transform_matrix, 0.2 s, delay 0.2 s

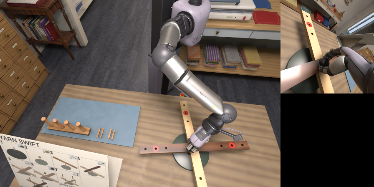R 501 -444 95, 0 1 -100, -10 -100 -1, 25, tips 13 20 104, 21 57 105, 5 59 105, -9 36 47. Base. Camera 507 -710 756, -46 33 -83, 63 77 -5
matrix: 0.995 -0.097 0.000 0.501 -0.097 -0.995 0.013 -0.444 -0.001 -0.013 -1.000 0.095; gripper: 0.025; thumb: 0.013 0.020 0.104; index: 0.021 0.057 0.105; middle: 0.005 0.059 0.105; ring: -0.009 0.036 0.047
base: 0.000 0.000 0.000

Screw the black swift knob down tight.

matrix: 0.501 -0.865 0.000 0.500 -0.865 -0.501 0.007 -0.442 -0.006 -0.003 -1.000 0.096; gripper: 0.010; thumb: 0.015 0.041 0.098; index: 0.019 0.047 0.102; middle: 0.005 0.051 0.102
